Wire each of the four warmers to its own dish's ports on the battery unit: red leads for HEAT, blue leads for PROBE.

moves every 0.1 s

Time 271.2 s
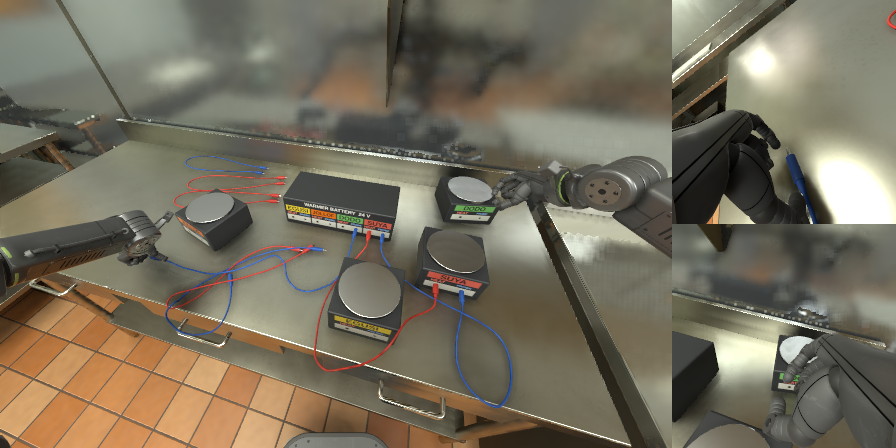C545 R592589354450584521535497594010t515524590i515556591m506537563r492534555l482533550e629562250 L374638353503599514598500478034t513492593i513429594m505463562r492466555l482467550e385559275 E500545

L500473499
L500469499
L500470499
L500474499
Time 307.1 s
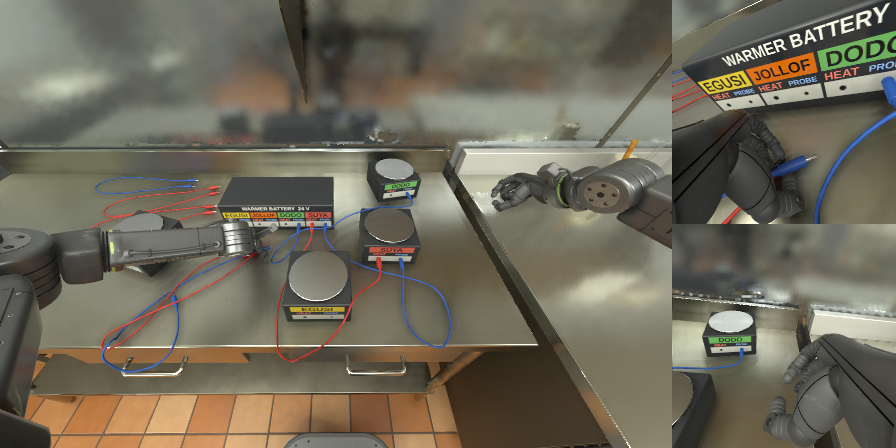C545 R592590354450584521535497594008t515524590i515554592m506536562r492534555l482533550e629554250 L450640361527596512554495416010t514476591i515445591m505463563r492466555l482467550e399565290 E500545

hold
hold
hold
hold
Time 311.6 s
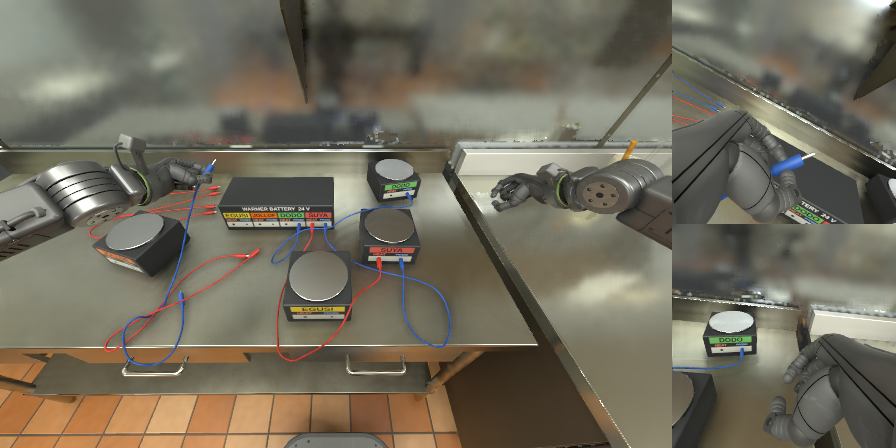C545 R592590354450584521535497594008t515524590i515554592m506536562r492534555l482533550e629554250 L439567354576543549558490419001t514472590i516454591m505462553r491464547l481465543e375553254 E500545

L488425490509495473500
L488425490509494473500
L488425490509492474500
L488425491511489475500
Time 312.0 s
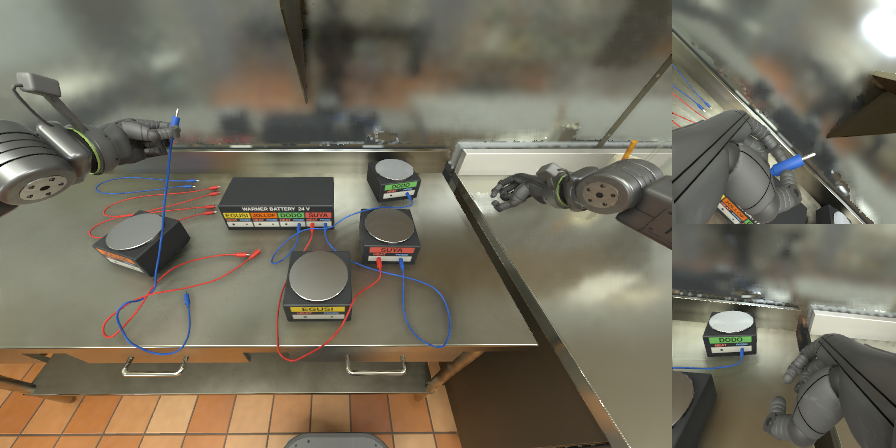C545 R592590354450584521535497594008t515524590i515554592m506536562r492534555l482533550e629554250 L436543352580515558560480422001t514472590i516454591m505462553r491464547l481465543e374551248 E500545

L489426491512487476500e501491497
L490425491512487479500
L490424491512487482500
L490422491511489487500
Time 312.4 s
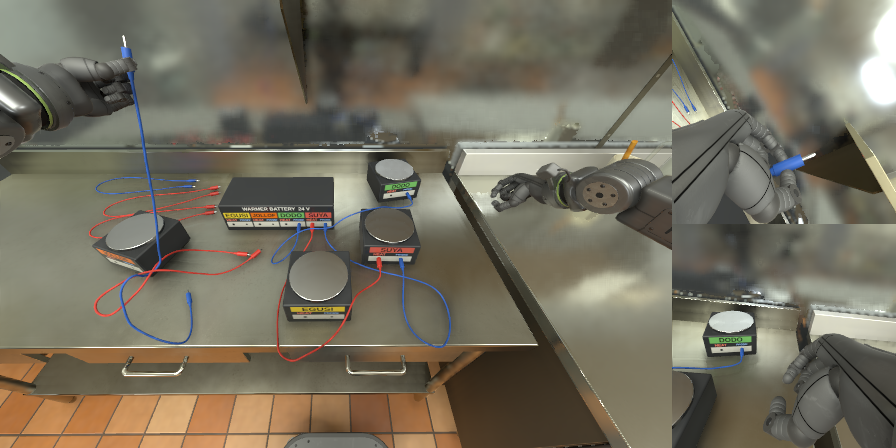C545 R592590354450584521535497594008t515524590i515554592m506536562r492534555l482533550e629554250 L432522350573493568565475428001t514472590i516454591m505462553r491464547l481465543e374548249 E500545

L489421491510491492500
L489420491509492496500
L490419491510492500500e509475519
L490419492511491502500e512471521
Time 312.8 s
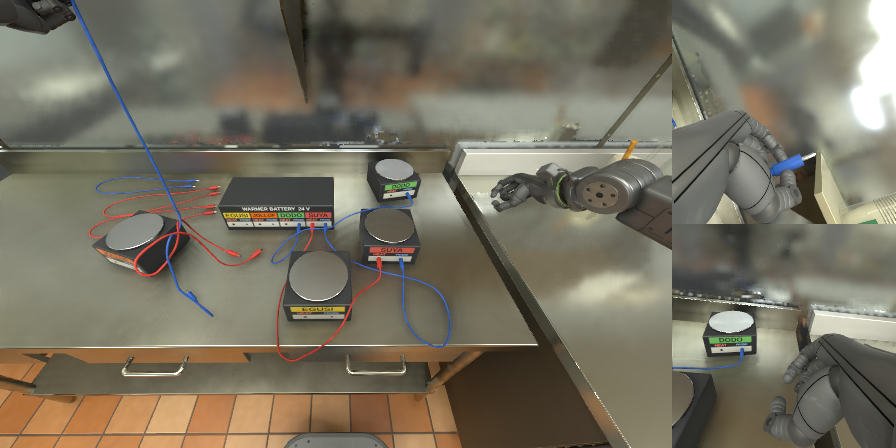C545 R592590354450584521535497594008t515524590i515554592m506536562r492534555l482533550e629554250 L428493348565480574571479432001t514472590i516454591m505462553r491464547l481465543e376542254 E500545

L491419492512490503500e514469521
L491419492513489504500e516468522
L492419492514488504500e518468522
L492419492514487504500e521466522
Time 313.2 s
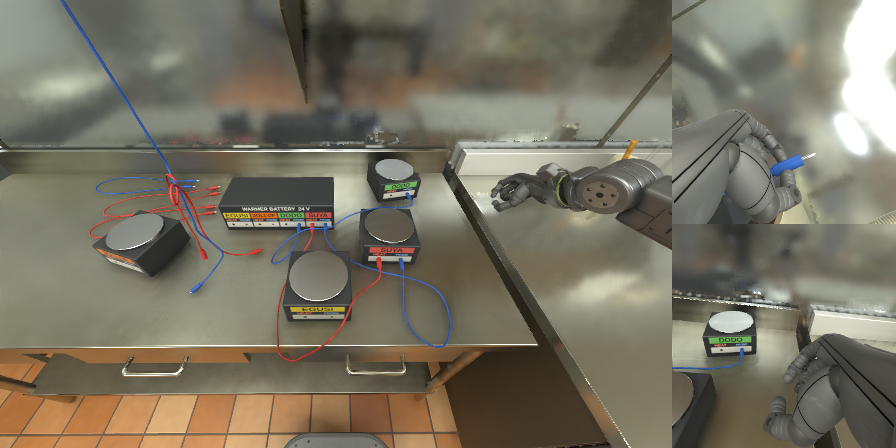C545 R592590354450584521535497594008t515524590i515554592m506536562r492534555l482533550e629554250 L425467346557473577579492439001t514472590i516454591m505462553r491464547l481465543e381532260 E500545

L492420493514487504500e524464521
L493419493514488504500e527462519
L493419493513489503500e530461518
L494419494512490503500e535459516
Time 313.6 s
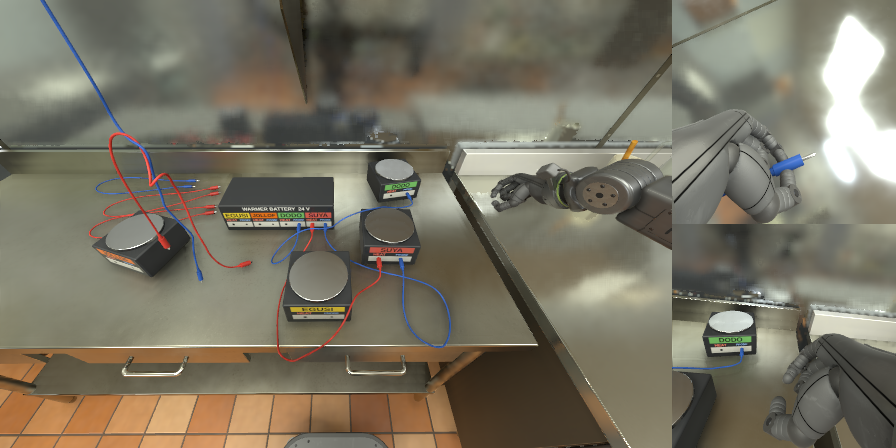C545 R592590354450584521535497594008t515524590i515554592m506536562r492534555l482533550e629554250 L423445345550465579585502448001t514472590i516454591m505462553r491464547l481465543e389521266 E500545

L495420494510491503500e539457514
L496425495508493502500e542457510
L497432496506495501500e544459507
L497445496505496501500
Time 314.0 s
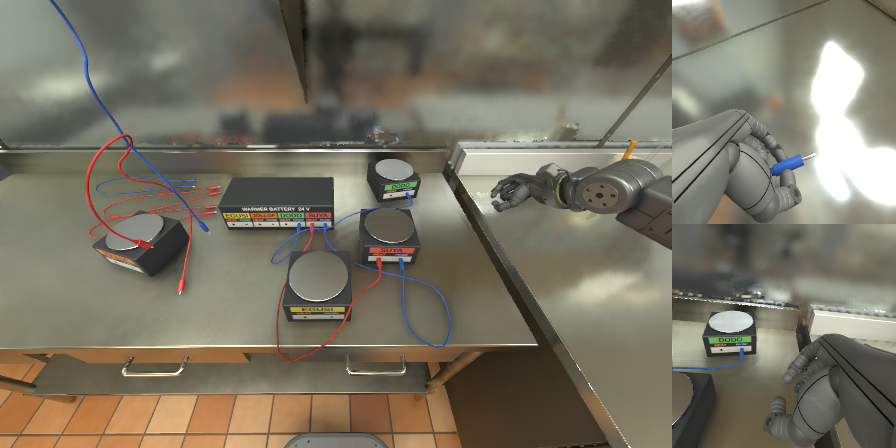C545 R592590354450584521535497594008t515524590i515554592m506536562r492534555l482533550e629554250 L421418344545459580589509455001t514472590i516454591m505462553r491464547l481465543e401507270 E500545

L497458497
L498474497
hold
hold
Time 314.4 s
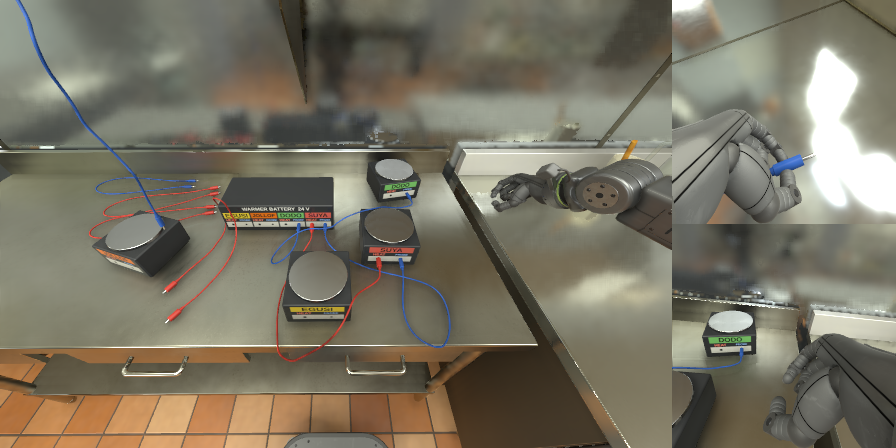C545 R592590354450584521535497594008t515524590i515554592m506536562r492534555l482533550e629554250 L421410343544458579589510457001t514472590i516454591m505462553r491464547l481465543e410500270 E500545

L498498499
hold
hold
hold
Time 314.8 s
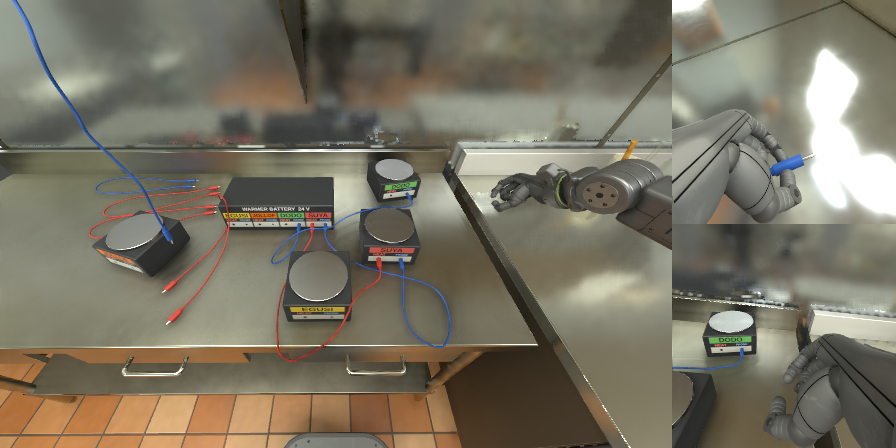C545 R592590354450584521535497594008t515524590i515554592m506536562r492534555l482533550e629554250 L421409344543457580590510457001t514472590i516454591m505462553r491464547l481465543e411499270 E500545

hold
hold
L498499498
hold
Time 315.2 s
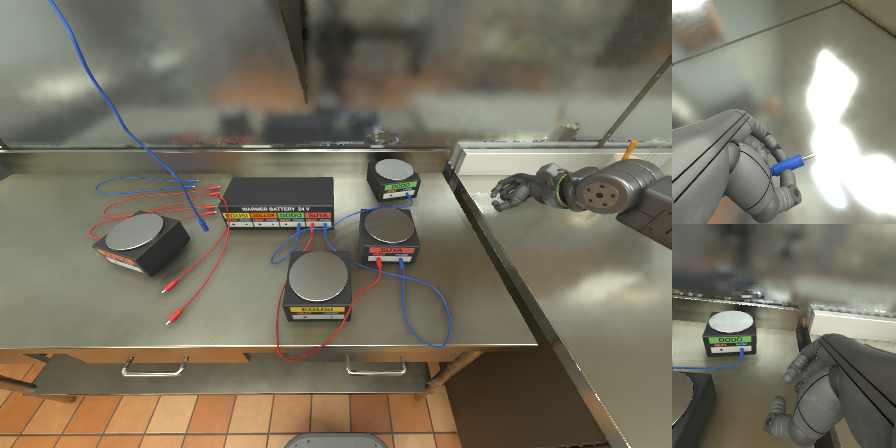C545 R592590354450584521535497594008t515524590i515554592m506536562r492534555l482533550e629554250 L421409344543457580590510457001t514472590i516454591m505462553r491464547l481465543e410499270 E500545

hold
hold
hold
hold
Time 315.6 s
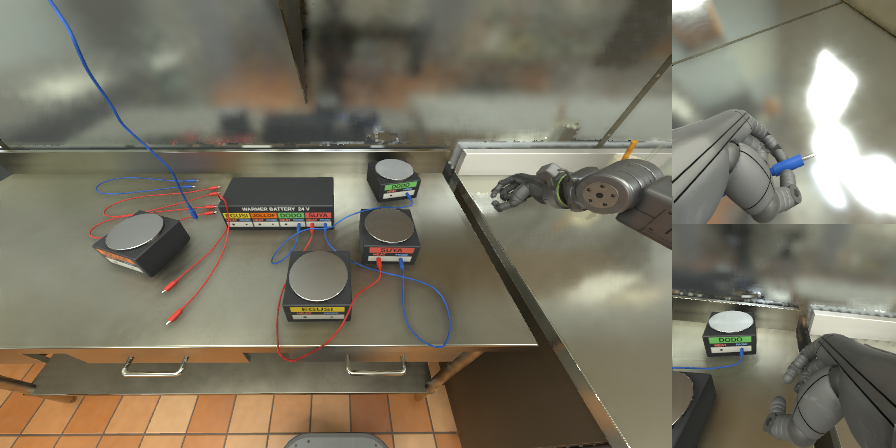C545 R592590354450584521535497594008t515524590i515554592m506536562r492534555l482533550e629554250 L421409344543457580590510457001t514472590i516454591m505462553r491464547l481465543e411499270 E500545

hold
hold
hold
hold
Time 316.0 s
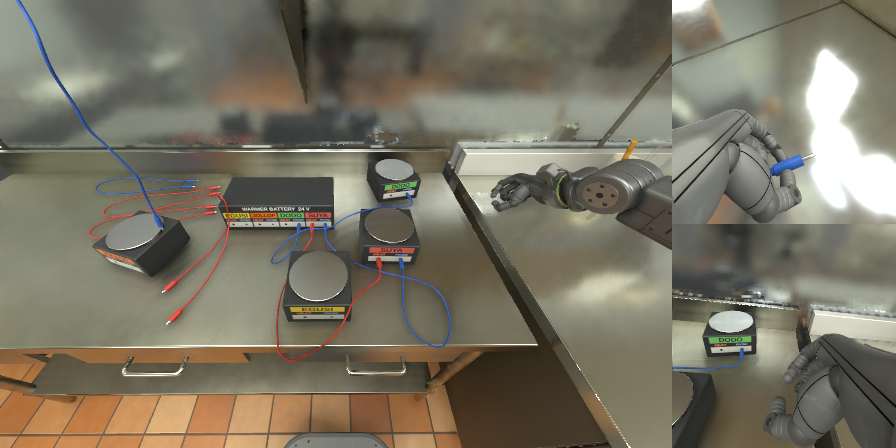C545 R592590354450584521535497594008t515524590i515554592m506536562r492534555l482533550e629554250 L421409344543457580590510457001t514472590i516454591m505462553r491464547l481465543e411499270 E500545

hold
hold
hold
hold
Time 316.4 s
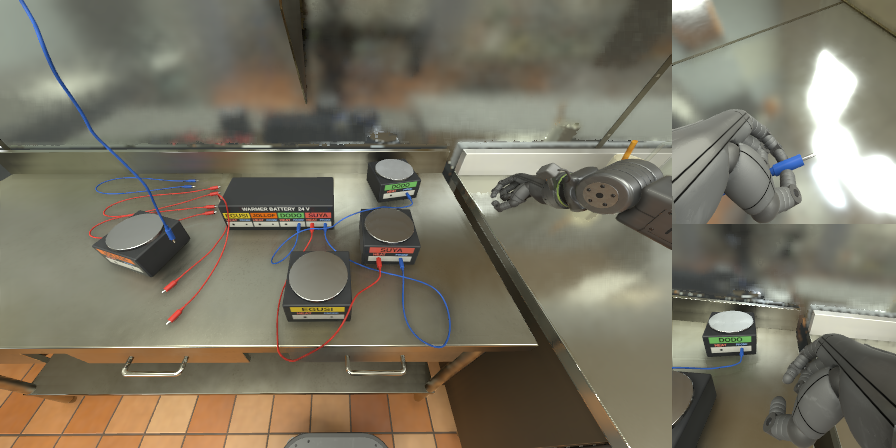C545 R592590354450584521535497594008t515524590i515554592m506536562r492534555l482533550e629554250 L421409344543457580590510457001t514472590i516454591m505462553r491464547l481465543e411499270 E500545

hold
hold
hold
Lt502492497
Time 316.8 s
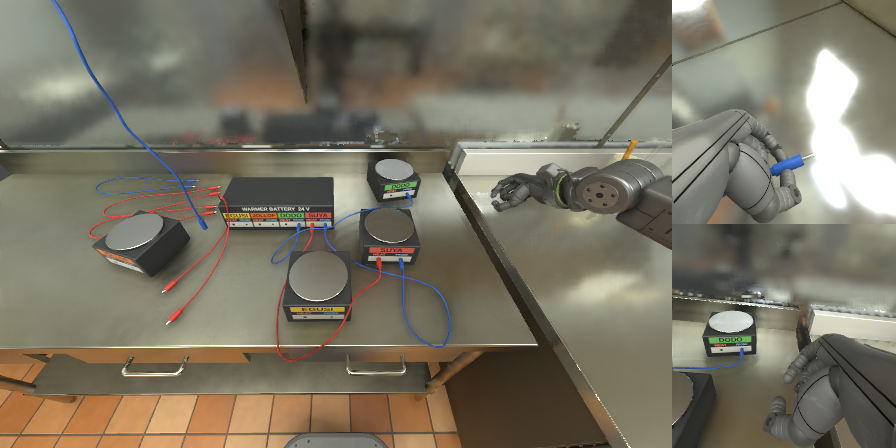C545 R592590354450584521535497594008t515524590i515554592m506536562r492534555l482533550e629554250 L420409344543457580590510457001t514472590i516454591m505462553r491464547l481465543e411499270 E500545

hold
hold
hold
hold
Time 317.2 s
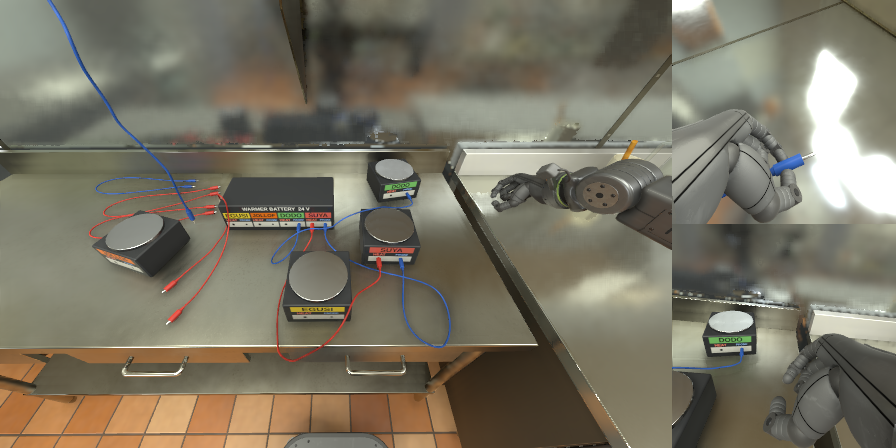C545 R592590354450584521535497594008t515524590i515554592m506536562r492534555l482533550e629554250 L421409344543457580590510457001t515472590i516454591m505462553r491464547l481465543e411499270 E500545

hold
hold
hold
hold
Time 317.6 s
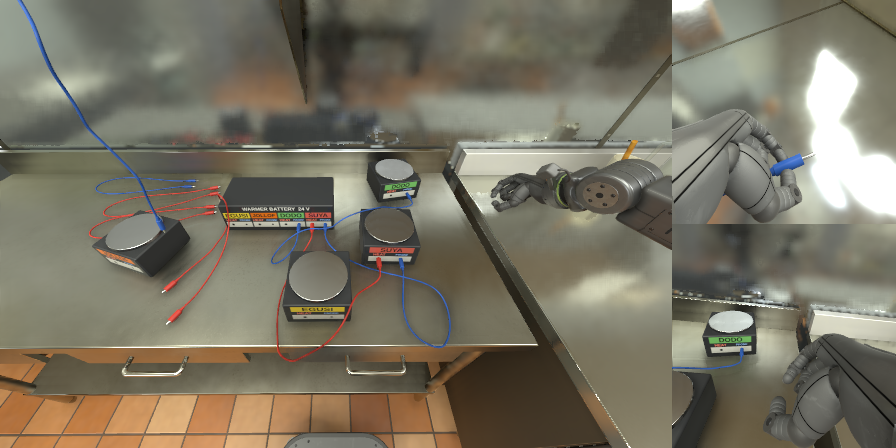C545 R592590354450584521535497594008t515524590i515554592m506536562r492534555l482533550e629554250 L421409344543457580590510457001t515472590i516454591m505462553r491464547l481465543e411499270 E500545

hold
hold
hold
hold
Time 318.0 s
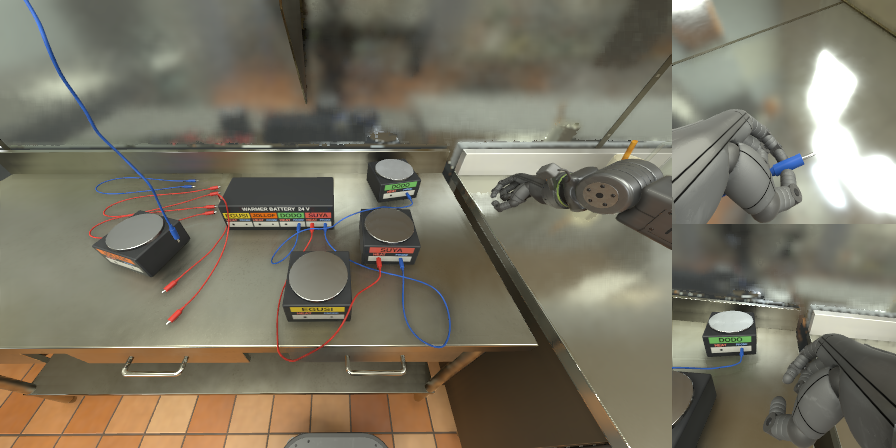C545 R592590354450584521535497594008t515524590i515554592m506536562r492534555l482533550e629554250 L420409344543457580590510457001t515472590i516454591m505462553r491464547l481465543e411499270 E500545

hold
hold
hold
hold
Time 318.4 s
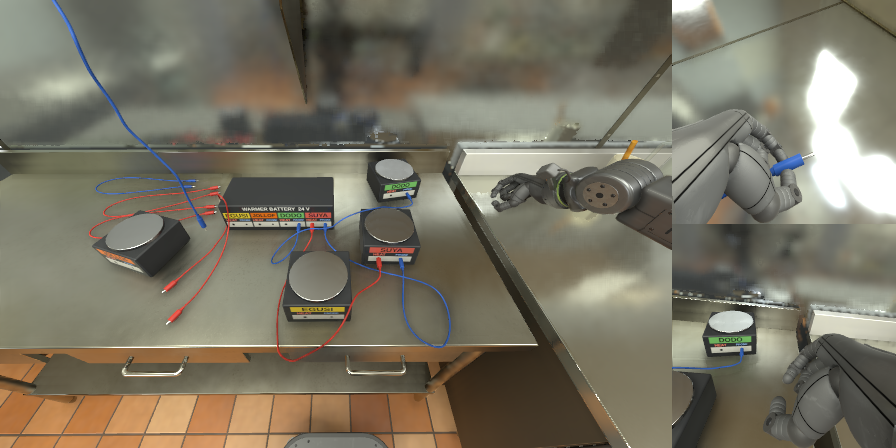C545 R592590354450584521535497594008t515524590i515554592m506536562r492534555l482533550e629554250 L421409344543457580590510457001t515472590i516454591m505462553r491464547l481465543e411499270 E500545

hold
hold
hold
hold
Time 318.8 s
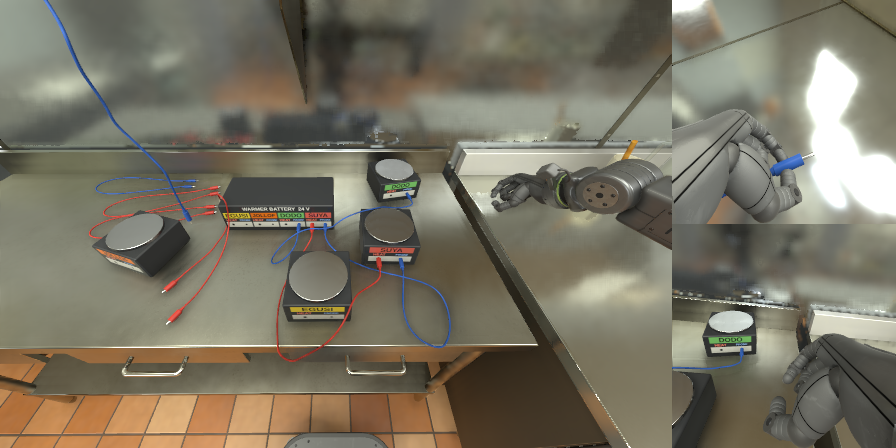C545 R592590354450584521535497594008t515524590i515554592m506536562r492534555l482533550e629554250 L421409344543457580590510457001t515472590i516454591m505462553r491464547l481465543e411499270 E500545

hold
hold
hold
hold
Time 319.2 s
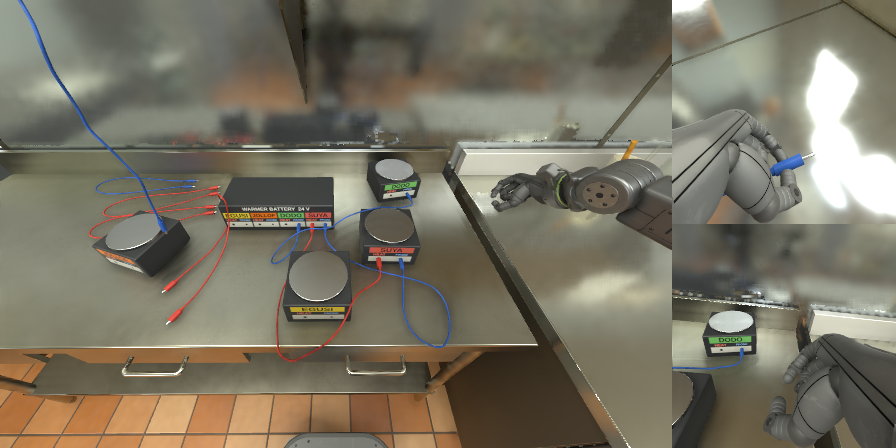C545 R592590354450584521535497594008t515524590i515554592m506536562r492534555l482533550e629554250 L421409344543457580590510457001t515472590i516454591m505462553r491464547l481465543e411499270 E500545

hold
hold
hold
hold
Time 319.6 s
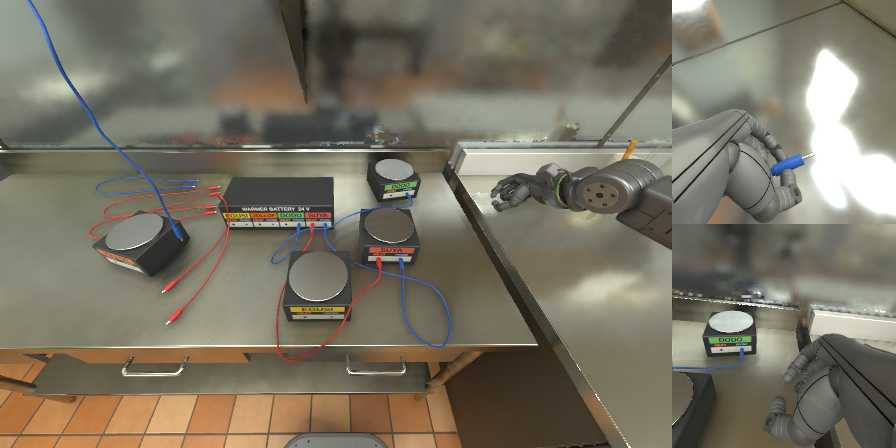C545 R592590354450584521535497594008t515524590i515554592m506536562r492534555l482533550e629554250 L420409344543457580590510457001t515472590i516454591m505462553r491464547l481465543e411499270 E500545

hold
hold
hold
hold
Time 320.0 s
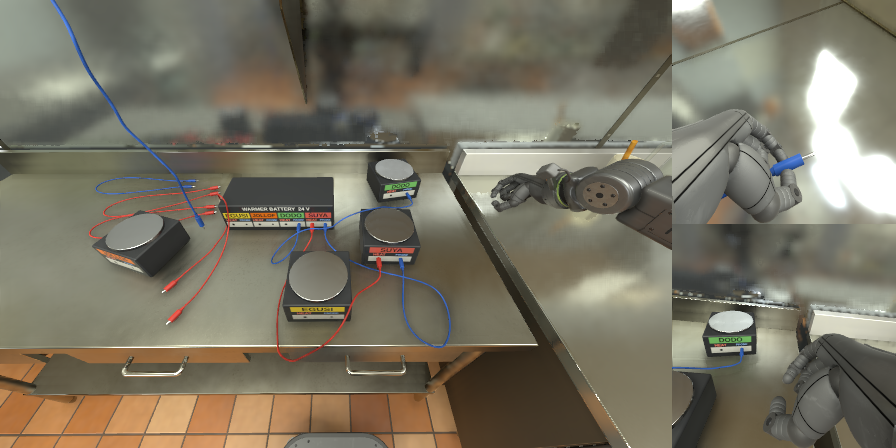C545 R592590354450584521535497594008t515524590i515554592m506536562r492534555l482533550e629554250 L421409344543457580590510457001t515472590i516454591m505462553r491464547l481465543e411499270 E500545

hold
hold
hold
hold
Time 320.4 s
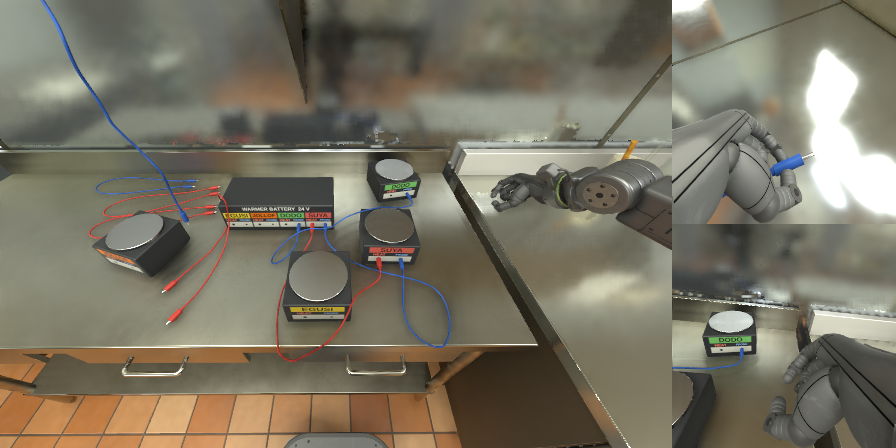C545 R592590354450584521535497594008t515524590i515554592m506536562r492534555l482533550e629554250 L421409344543457580590510457001t515472590i516454591m505462553r491464547l481465543e411499270 E500545

hold
hold
hold
hold
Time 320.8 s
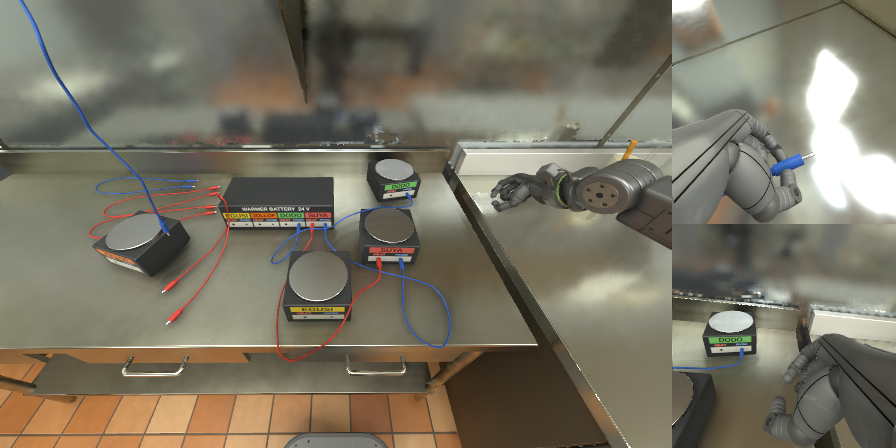C545 R592590354450584521535497594008t515524590i515554592m506536562r492534555l482533550e629554250 L421409344543457580590510457001t515472590i516454591m505462553r491464547l481465543e411499270 E500545

hold
hold
hold
hold
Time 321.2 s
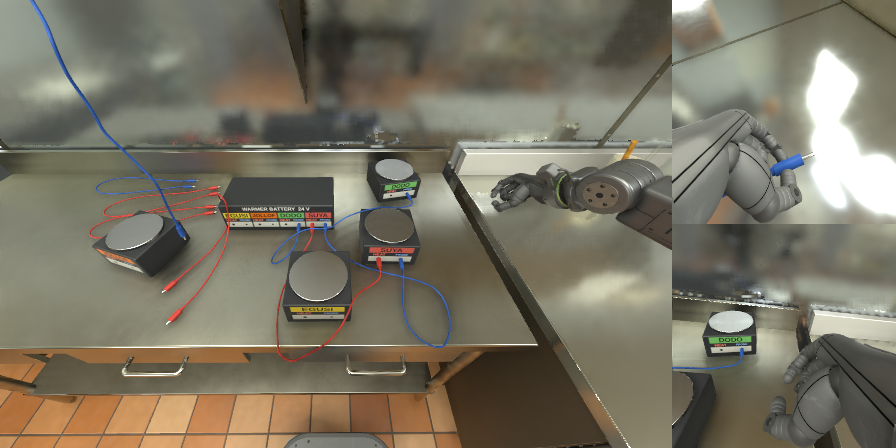C545 R592590354450584521535497594008t515524590i515554592m506536562r492534555l482533550e629554250 L420409344543457580590510457001t515472590i516454591m505462553r491464547l481465543e411499270 E500545

hold
hold
hold
hold
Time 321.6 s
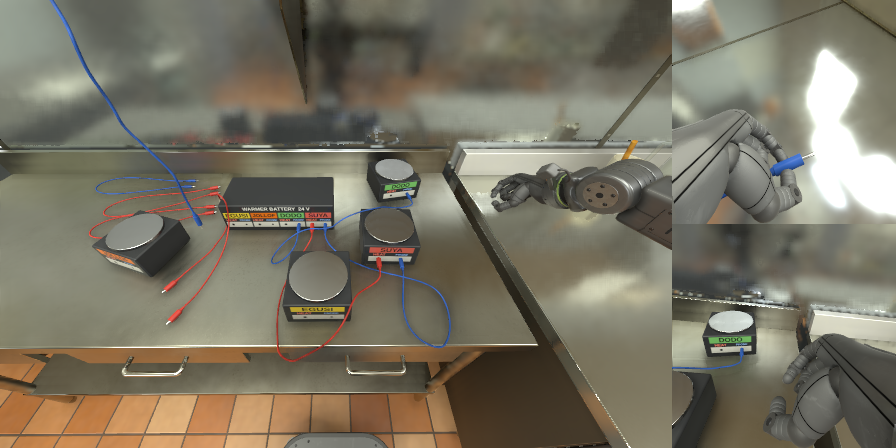C545 R592590354450584521535497594008t515524590i515554592m506536562r492534555l482533550e629554250 L421409344543457580590510457001t515472590i516454591m505462553r491464547l481465543e411499270 E500545

hold
hold
hold
hold
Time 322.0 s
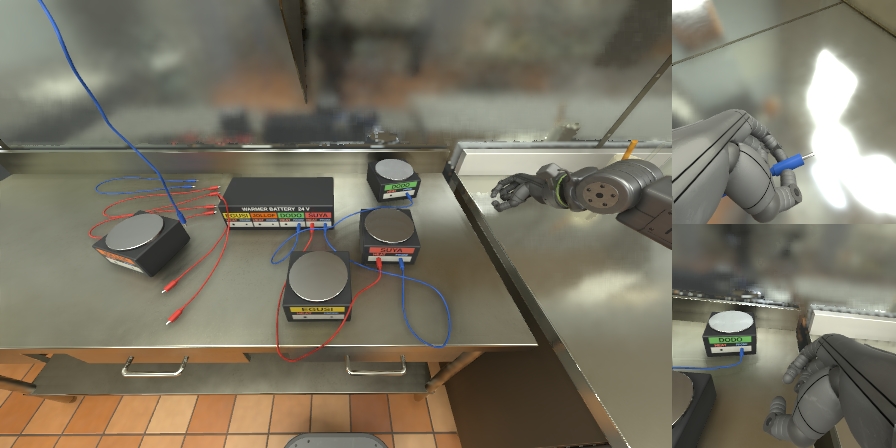C545 R592590354450584521535497594008t515524590i515554592m506536562r492534555l482533550e629554250 L421409344543457580590510457001t515472590i516454591m505462553r491464547l481465543e411499270 E500545

hold
hold
hold
hold
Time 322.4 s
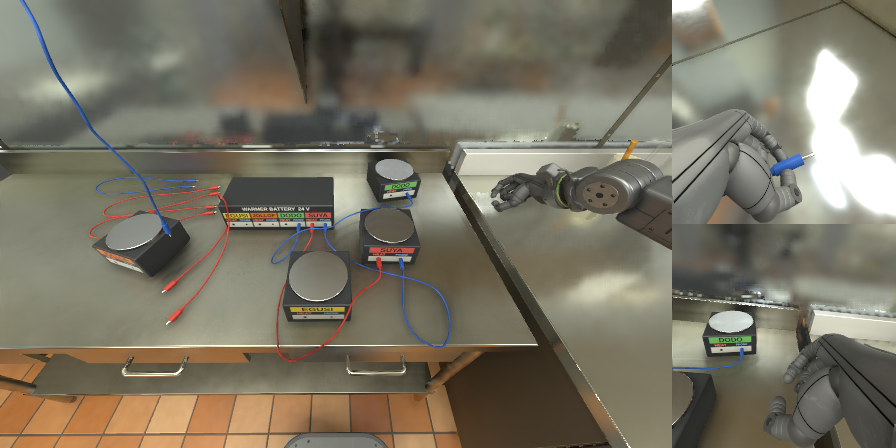C545 R592590354450584521535497594008t515524590i515554592m506536562r492534555l482533550e629554250 L421409344543457580590510457001t515472590i516454591m505462553r491464547l481465543e411499270 E500545

hold
hold
hold
hold
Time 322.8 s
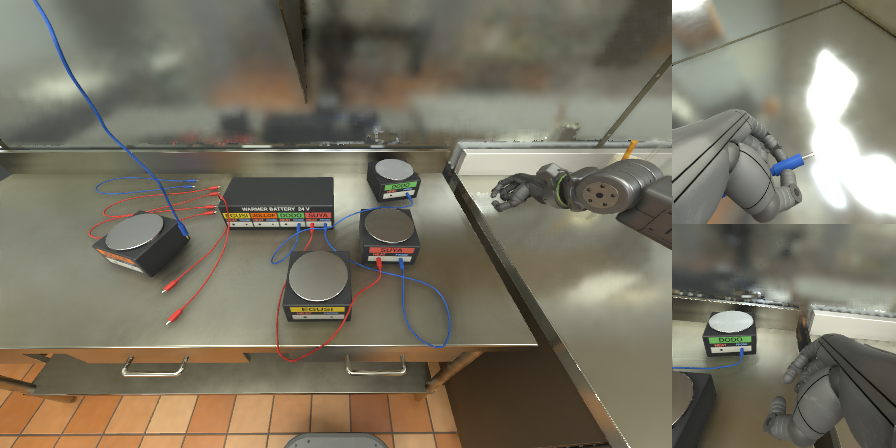C545 R592590354450584521535497594008t515524590i515554592m506536562r492534555l482533550e629554250 L420409344543457580590510457001t515472590i516454591m505462553r491464547l481465543e411499270 E500545

hold
hold
hold
hold
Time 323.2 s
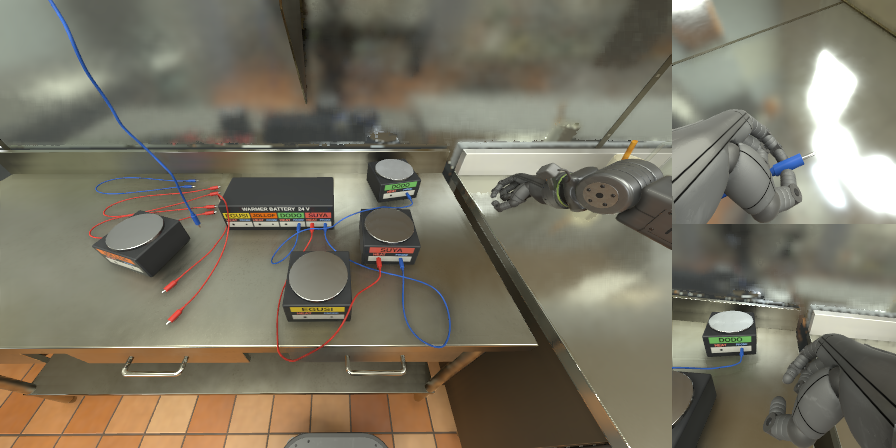C545 R592590354450584521535497594008t515524590i515554592m506536562r492534555l482533550e629554250 L421409344543457580590510457001t515472590i516454591m505462553r491464547l481465543e411499270 E500545

hold
hold
hold
hold
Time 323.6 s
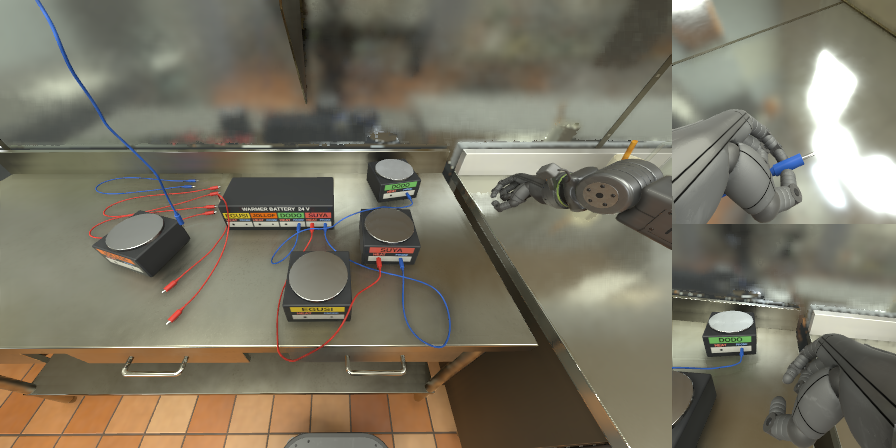C545 R592590354450584521535497594008t515524590i515554592m506536562r492534555l482533550e629554250 L420409344543457580590510457001t515472590i516454591m505462553r491464547l481465543e411499270 E500545

hold
hold
hold
hold
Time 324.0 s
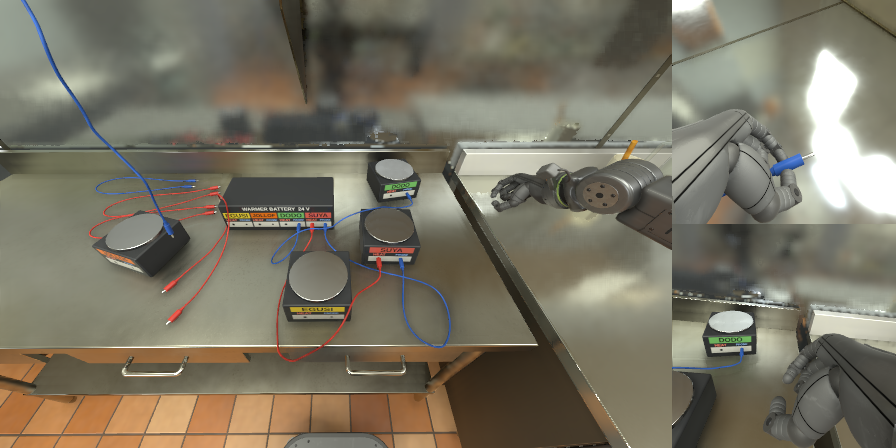C545 R592590354450584521535497594008t515524590i515554592m506536562r492534555l482533550e629554250 L421409344543457580590510457001t515472590i516454591m505462553r491464547l481465543e411499270 E500545

hold
hold
hold
hold
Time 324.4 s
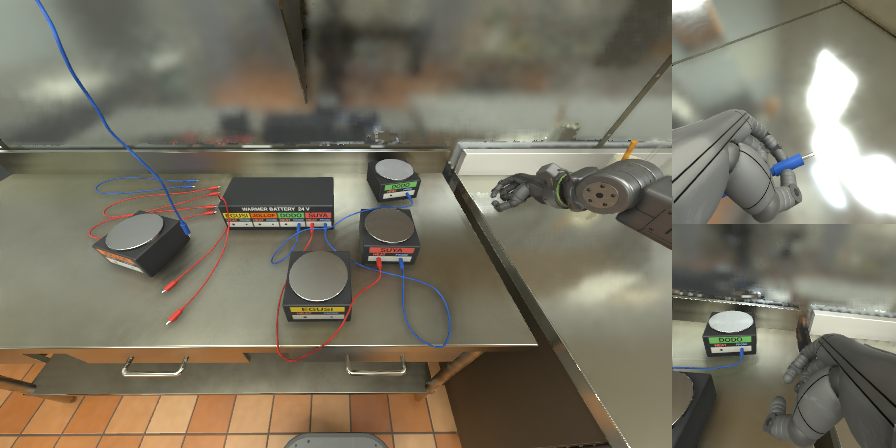C545 R592590354450584521535497594008t515524590i515554592m506536562r492534555l482533550e629554250 L421409344543457580590510457001t515472590i516454591m505462553r491464547l481465543e411499270 E500545

hold
hold
hold
hold
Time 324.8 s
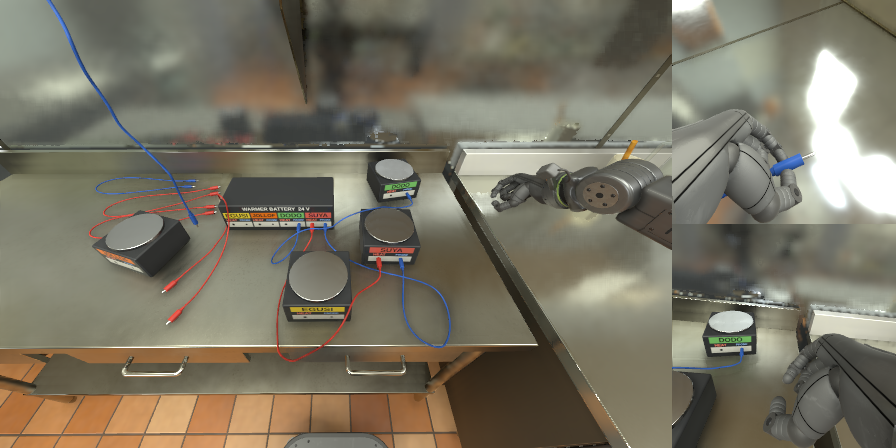C545 R592590354450584521535497594008t515524590i515554592m506536562r492534555l482533550e629554250 L421409344543457580590510457001t515472590i516454591m505462553r491464547l481465543e411499270 E500545

hold
hold
hold
hold
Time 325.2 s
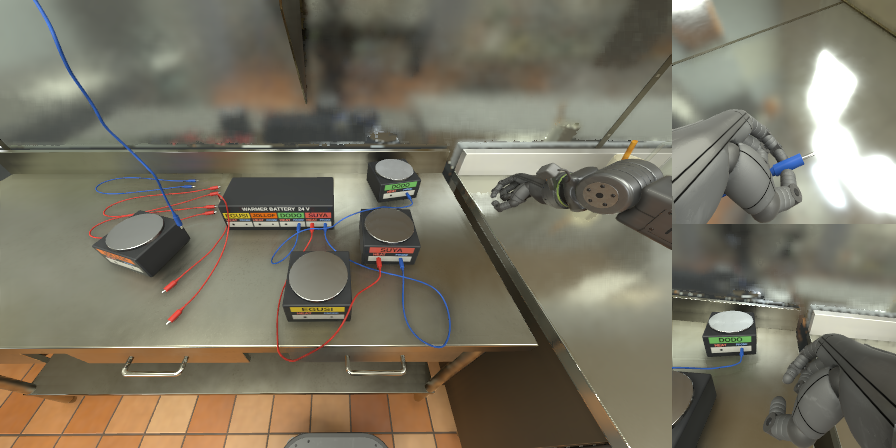C545 R592590354450584521535497594008t515524590i515554592m506536562r492534555l482533550e629554250 L421409344543457580590510457001t515472590i516454591m505462553r491464547l481465543e411499270 E500545

hold
hold
hold
hold
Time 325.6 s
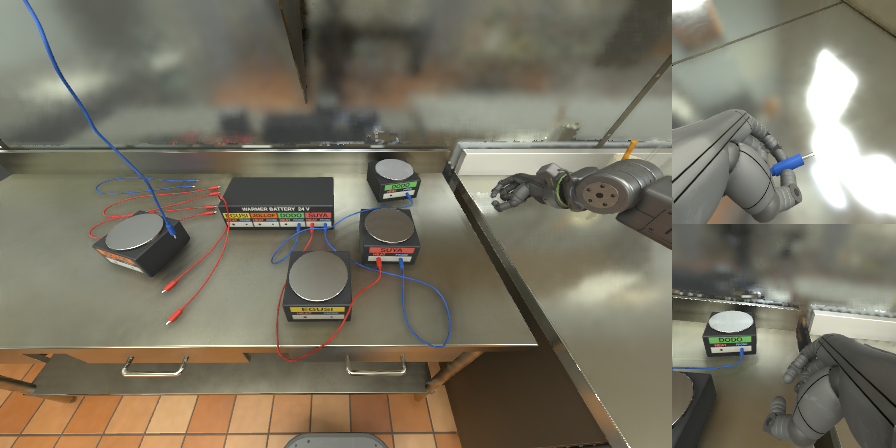C545 R592590354450584521535497594008t515524590i515554592m506536562r492534555l482533550e629554250 L420409344543457580590510457001t515472590i516454591m505462553r491464547l481465543e411499270 E500545

hold
hold
hold
hold
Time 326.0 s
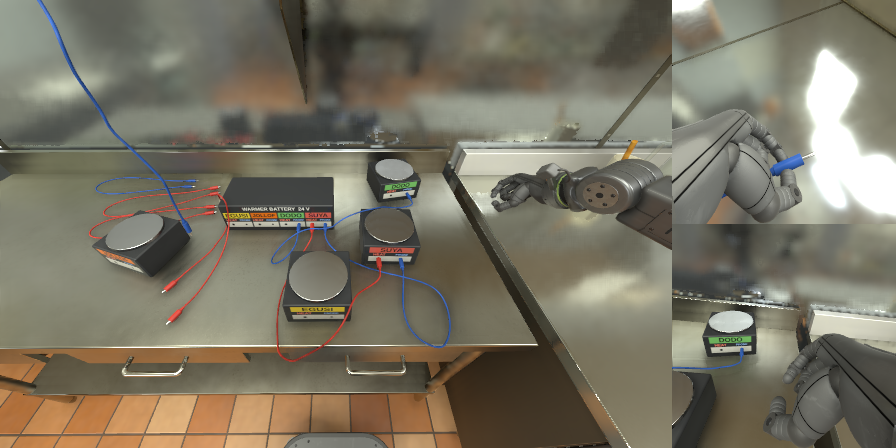C545 R592590354450584521535497594008t515524590i515554592m506536562r492534555l482533550e629554250 L421409344543457580590510457001t515472590i516454591m505462553r491464547l481465543e411499270 E500545

hold
hold
hold
hold
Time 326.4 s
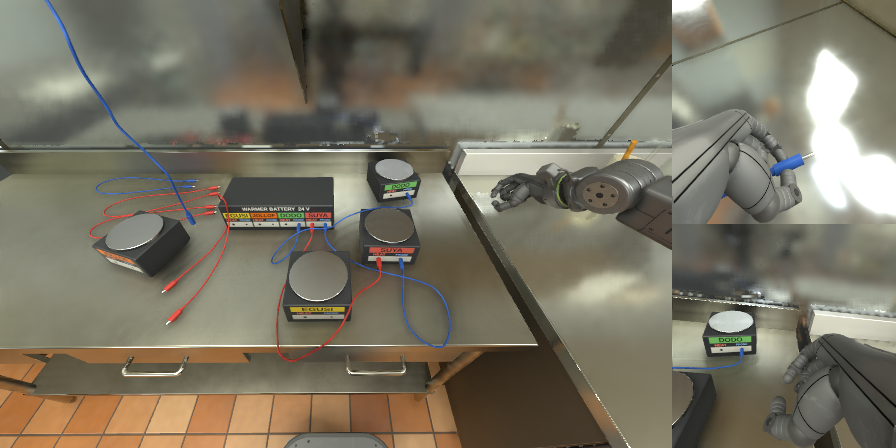C545 R592590354450584521535497594008t515524590i515554592m506536562r492534555l482533550e629554250 L421409344543457580590510457001t515472590i516454591m505462553r491464547l481465543e411499270 E500545

hold
hold
hold
hold
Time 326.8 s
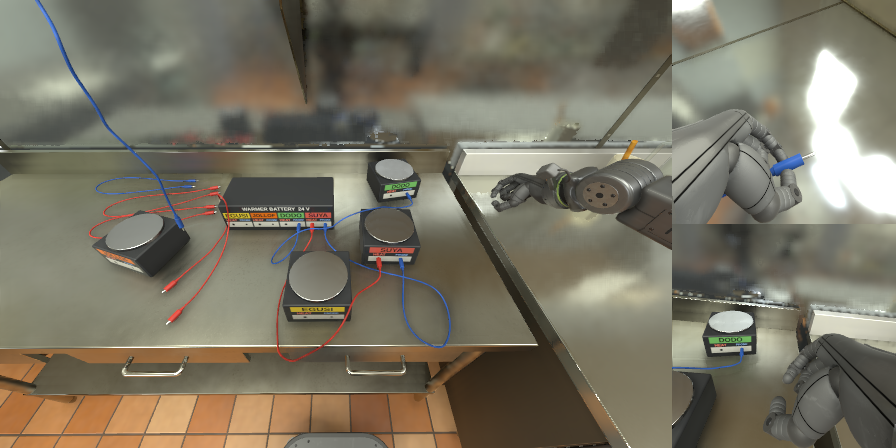C545 R592590354450584521535497594008t515524590i515554592m506536562r492534555l482533550e629554250 L421409344543457580590510457001t515472590i516454591m505462553r491464547l481465543e411499270 E500545

hold
hold
hold
hold
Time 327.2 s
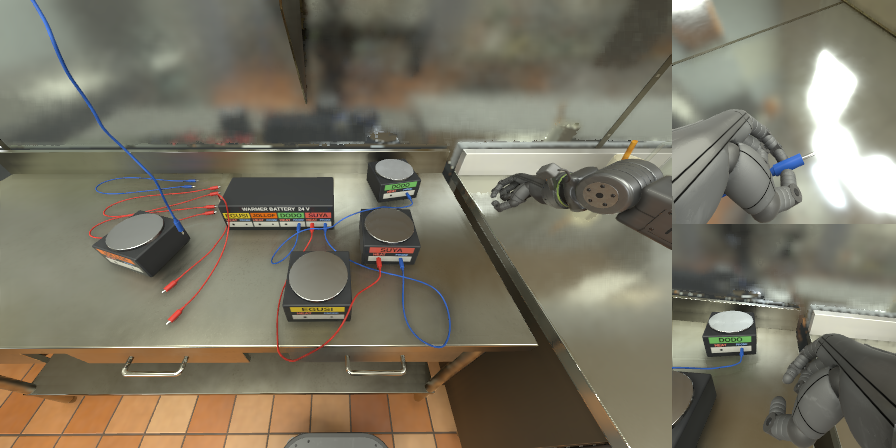C545 R592590354450584521535497594008t515524590i515554592m506536562r492534555l482533550e629554250 L421409344543457580590510457001t515472590i516454591m505462553r491464547l481465543e411499270 E500545

hold
hold
hold
hold
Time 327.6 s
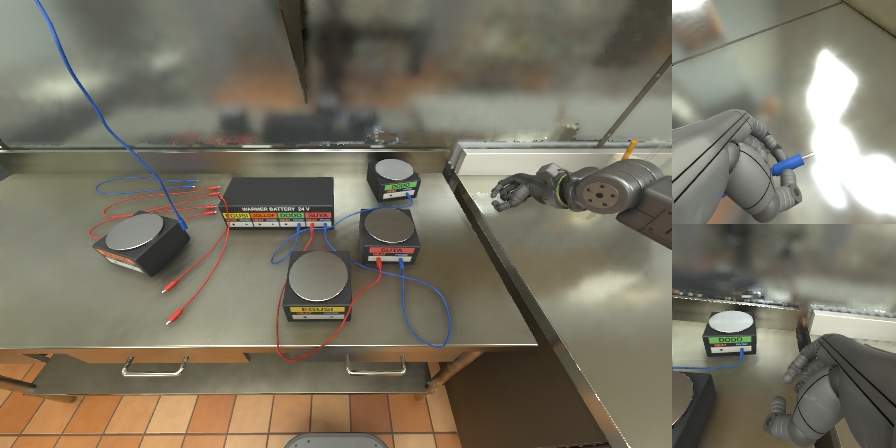C545 R592590354450584521535497594008t515524590i515554592m506536562r492534555l482533550e629554250 L420409344543457580590510457001t515472590i516454591m505462553r491464547l481465543e411499270 E500545

hold
hold
hold
hold
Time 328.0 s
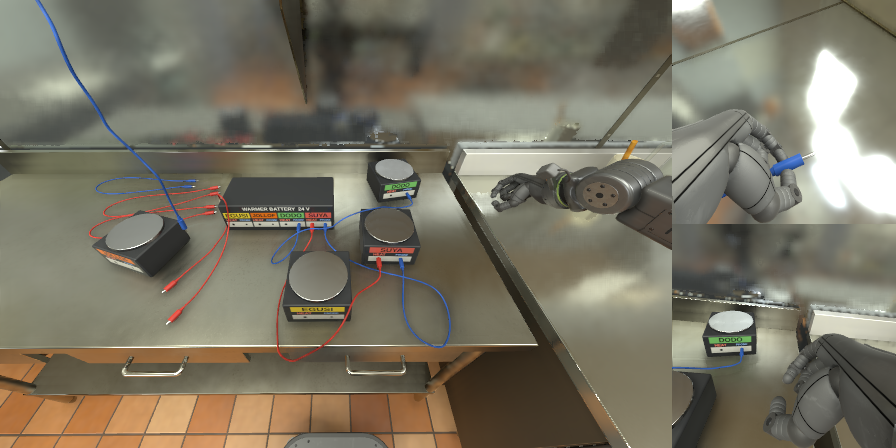C545 R592590354450584521535497594008t515524590i515554592m506536562r492534555l482533550e629554250 L421409344543457580590510457001t515472590i516454591m505462553r491464547l481465543e411499270 E500545

hold
hold
hold
hold
hold
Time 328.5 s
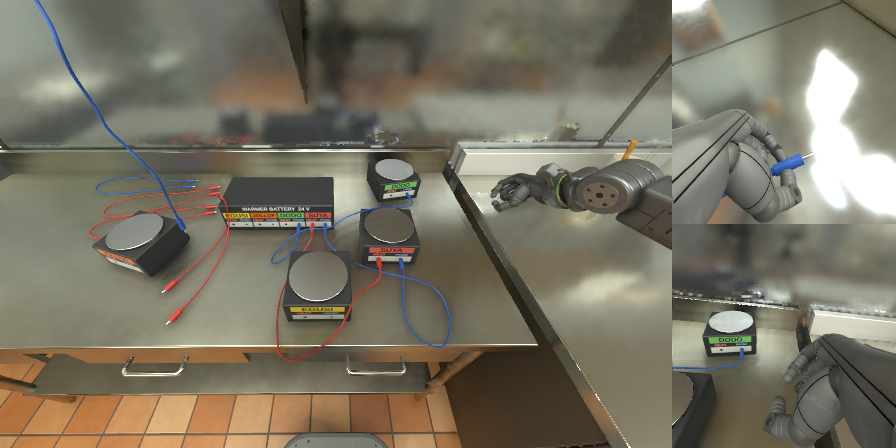C545 R592590354450584521535497594008t515524590i515554592m506536562r492534555l482533550e629554250 L421409344543457580590510457001t515472590i516454591m505462553r491464547l481465543e411499270 E500545

B500504500
B501512500
B502520500
B503527500
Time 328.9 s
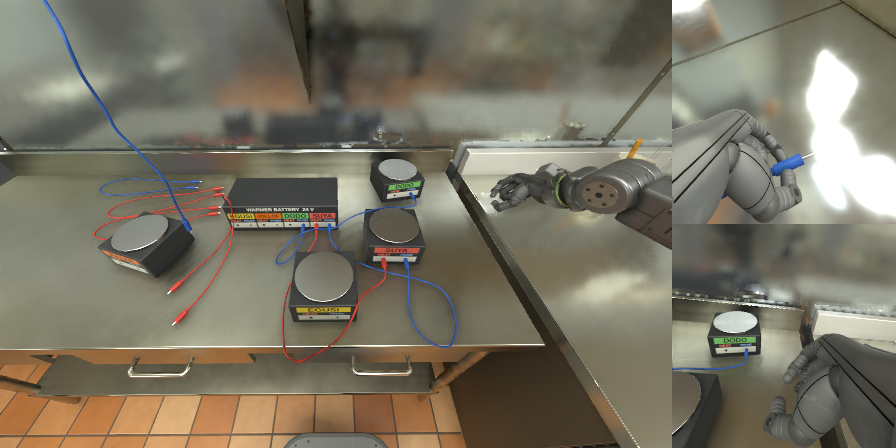C545 R591590354449584521535497594008t515524590i515554592m506536562r492534555l482533550e629554250 L420409344543457580590511457001t515472590i516454591m505462553r491464547l481465543e410499270 E500545

B503534500
Lt501495498i501505498 B504541500
Lt500497499i500503499 B504547500
L499499497m500500501r500501501l501500501 B505553500
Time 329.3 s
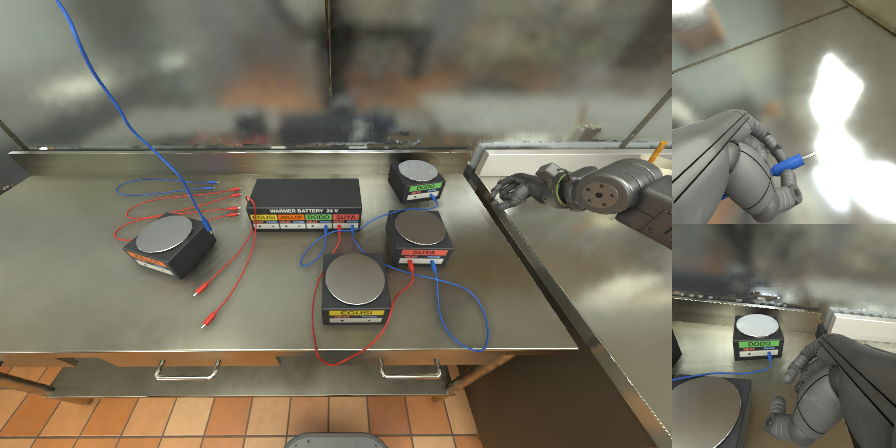C545 R591590354450584521535497594008t515524590i515554592m506536562r492534555l482533550e631554250 L420409344543457580590510457002t514472590i515453592m505462553r491464547l481465543e413499270 E500545

B505558500
Li501503498 B506562500
B506566500
B506568500
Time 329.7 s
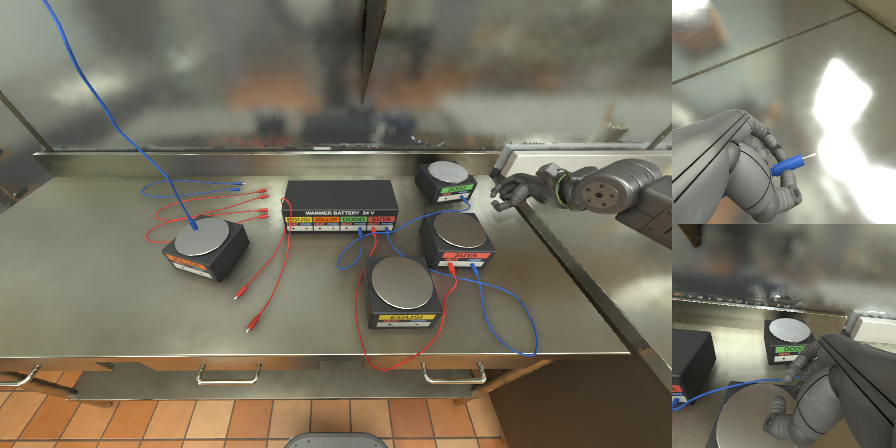C545 R591590354450584521535497594008t515524590i515554592m506536562r492534555l482533550e632554250 L420409344543457580590510457002t514472590i516453592m505462554r492465548l482465544e414499270 E500545

B506570500
B507571500
B507571500
B507569500
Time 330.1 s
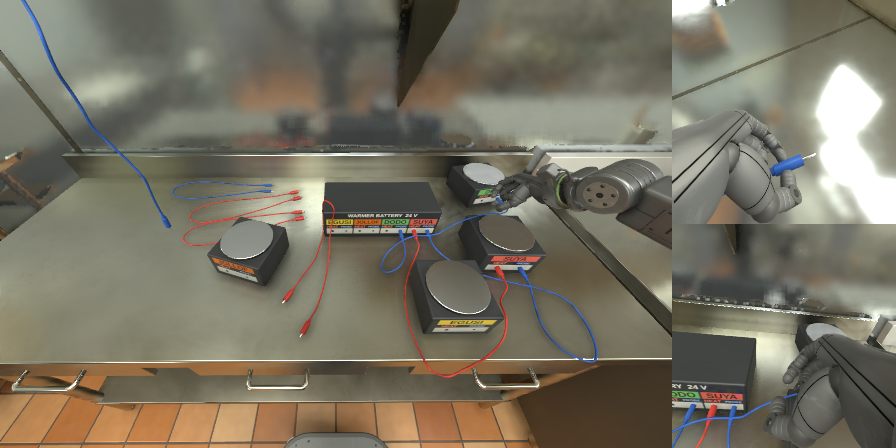C545 R592590354450584521535497594008t515524590i515554592m506536562r492534555l482533550e633554250 L420409344543457580590510457002t514472590i516453592m505462554r492465548l482465544e414499270 E500545

B506567500
B506565500
B506562500
B505557500
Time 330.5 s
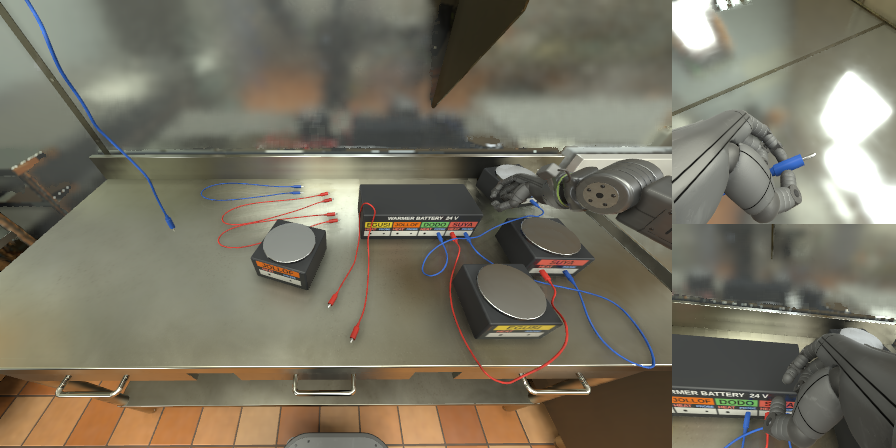C545 R592590354450584521535497594008t515524590i515554592m506536562r492534555l482533550e632554250 L420409343543457579590510457002t514472590i516453592m505462554r492465548l482465544e414499270 E500545

B504552500
B504546500
B504540500
B503533500
